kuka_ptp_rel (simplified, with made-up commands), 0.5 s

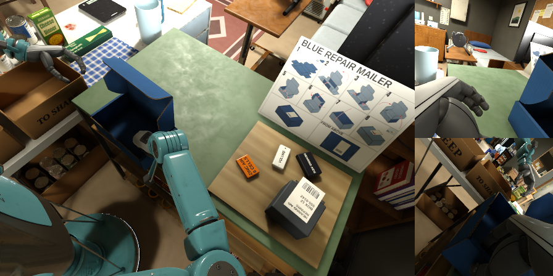R joints 65 48 -77 110 80 -51 -34, 430 -113 63, 14 -1 -99, 6 100 0, 12, tips 16 33 124, 21 60 126, 4 61 125. L joints 34 76 -52 106 129 -19 1, 465 258 121, 0 -82 -57, -100 0 0, 47, tips 15 -16 124, 21 -78 125, 4 -78 125. Torso joints 334. Base. Camera 244 -395 720, 45 23 -86, 59 -80 9

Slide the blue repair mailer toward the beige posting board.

R: GRIP(0.0)
R: SET_thumb({thumb_x 2.7, thumb_y 22.8, thumb_z -9.9})
R: SET_index({index_x -0.9, index_y -14.9, index_z -7.1})
R: SET_middle({middle_x 1.0, middle_y -7.0, middle_z -4.0})
L: GRIP(47.2)
